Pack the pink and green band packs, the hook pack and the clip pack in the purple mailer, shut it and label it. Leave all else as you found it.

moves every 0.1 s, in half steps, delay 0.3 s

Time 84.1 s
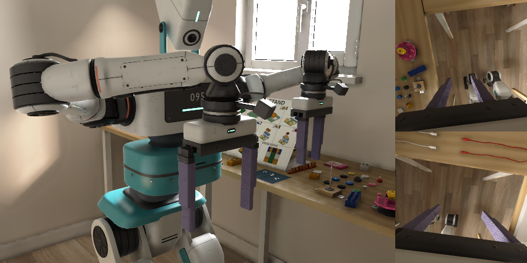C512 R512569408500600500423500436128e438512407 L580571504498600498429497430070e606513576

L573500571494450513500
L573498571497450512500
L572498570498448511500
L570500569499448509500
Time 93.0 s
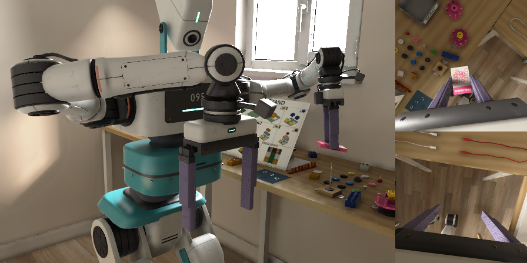C512 R512569408500600500423500436128e438512407 L602568529508599492485493401054e593529607

L434508428507552504500
L436510432506552506500
L444510442504544505500
L456508456505534503500
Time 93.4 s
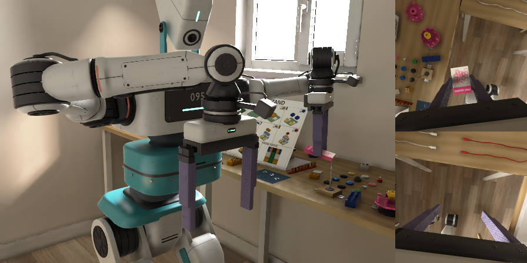C512 R512569408500600500423500436128e438512407 L588569512504600496448499415054e605525586

L472504473503522502500
L489502488
hold
hold
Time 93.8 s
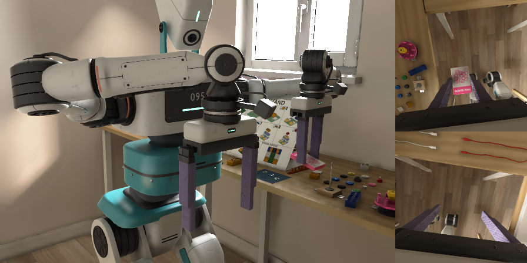C512 R512569408500600500423500436128e438512407 L576571500500600501424501435054e609524564

hold
B498500500
B493500501
B486500501
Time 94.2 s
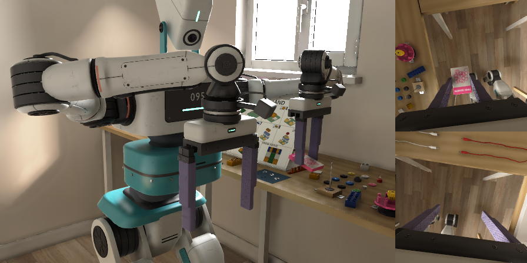C512 R512569408500600500423500436128e438512407 L576571500500600500423500436054e609524564

B478500501
B470500502
B463500503
B457500504
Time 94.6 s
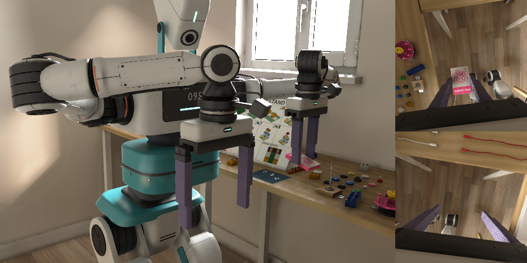C512 R509569412500600500423500436128e434512411 L573571504500600500424500436054e606524569

B452500504
B447500504
B442500504
B437499505
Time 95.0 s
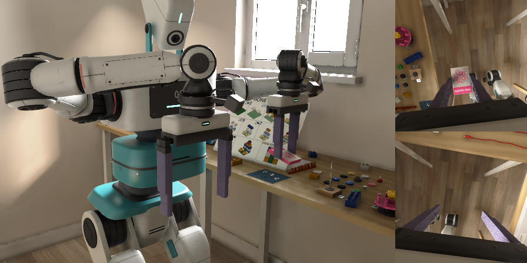C512 R499569426500600500424500435128e424512425 L561571520500600500424500435054e593524584

B434499505
B432500505
B430500505
L500500500 B429500506
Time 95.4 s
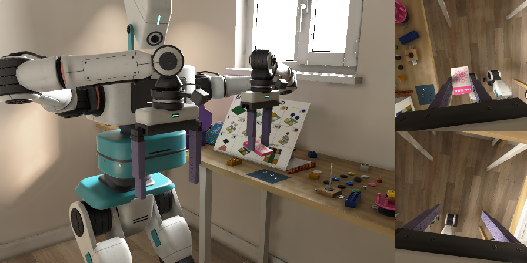C512 R485569445500600500425500434128e412512439 L546571538500600500425500434054e580524600

B429499506
B430499506
B431500505
B433500505
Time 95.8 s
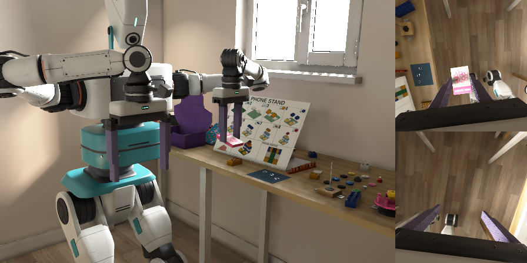C512 R464569471500600500426500433128e389512467 L523571566500600500426500432054e554524632

B436500505
B440500505
B445500504
B450500504
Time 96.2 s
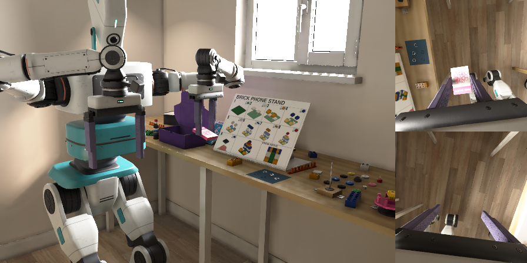C512 R448569491500600500427500432128e375512483 L506571587500600500427500431054e538524650

B456500503
B462499503
B468499502
B475500502
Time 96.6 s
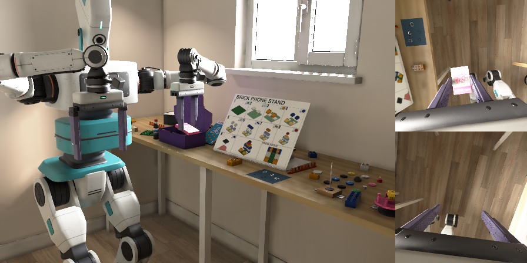C512 R431569511500600500428500431128e357512504 L489571607500600500428500430054e517524673

B483501501
B491500501
B497500502
B500500505
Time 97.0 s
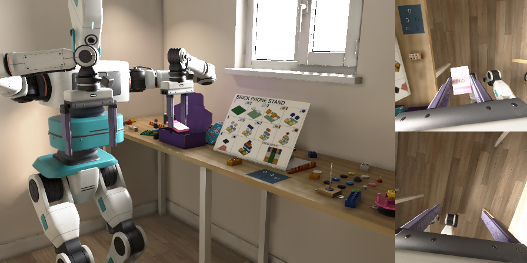C512 R424569519500600500428500430128e351512511 L481571616500600500429500430054e510524681

B500500512
B500500519
B500500527
R502500501 B500500533
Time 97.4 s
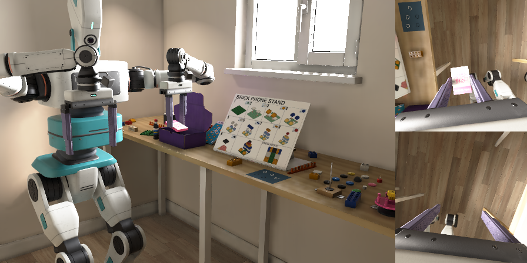C512 R426569520500600500430500429128e352512512 L481571618500600500430500429054e508524685

B499500540
B499500546
L501500503 B500500552
R502500501 B500500557
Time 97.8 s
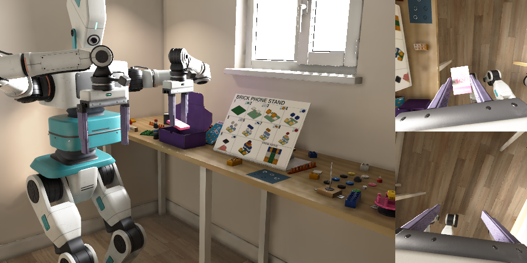C512 R437569525500600500437500422128e364512510 L482571628500600500437500422054e502524697

B500500562
B500500567
B500500571
B500500575
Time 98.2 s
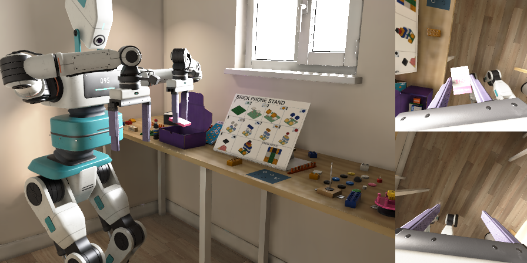C512 R454569535500600500449500414128e381512509 L483571644500600500449500414054e494524713

B500500578
B500500580
B500500581
B500500583
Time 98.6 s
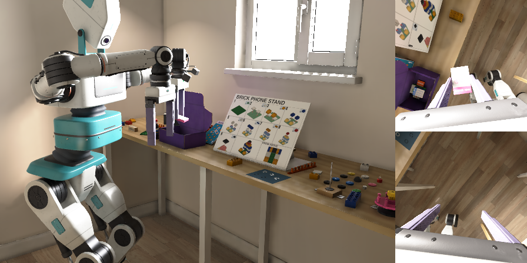C512 R477569557500600500472500404128e416512515 L478571669500600500473500404054e470524741

B500500583
B500500583
B500500583
B500500582
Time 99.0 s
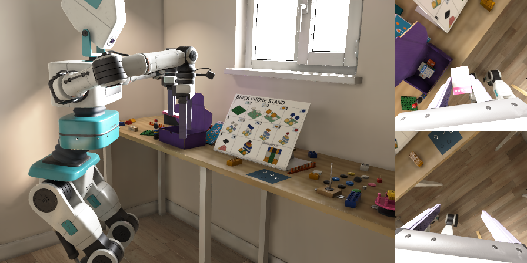C512 R495569584500600500497500400128e446512528 L468571693500600500498500400054e441524760

B500500579
B500500576
B500500574
B500500571
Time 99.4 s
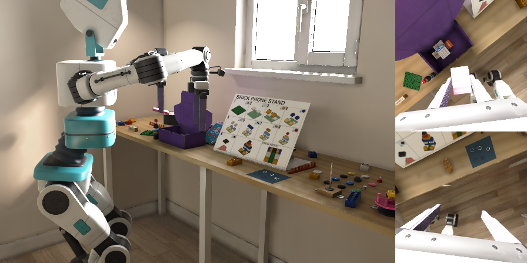C512 R505569614500600500522500402128e472512548 L451571713500600500522500403054e409524772

B500500566
B500500561
B500500556
B500500550
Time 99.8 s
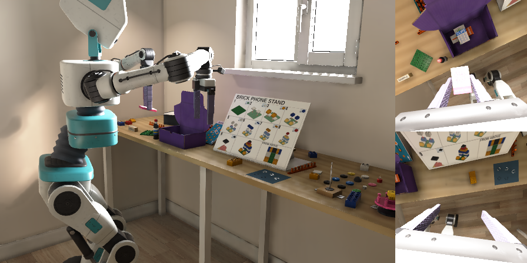C512 R507569639500600500540500408128e486512564 L436571726500600500541500409054e387524775

B500500544
R501500498 B500500538
B500500532
B500500525
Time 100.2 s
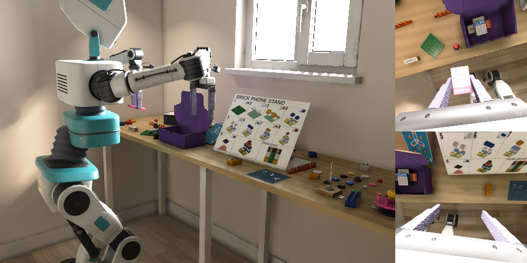C512 R505569660500600500555500416128e497512584 L421571734500600500555500417054e363524774

L501500498 B500500518
R501500498 B500500511
hold
hold
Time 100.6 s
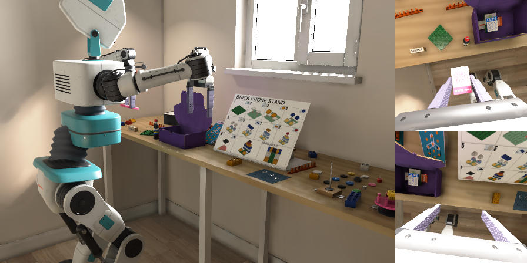C512 R503569672500600500563500422128e502512597 L412571737500600500563500422054e348524771

L504500500
L523504498501500498500
L547508496502500497500
L571512495503500495500
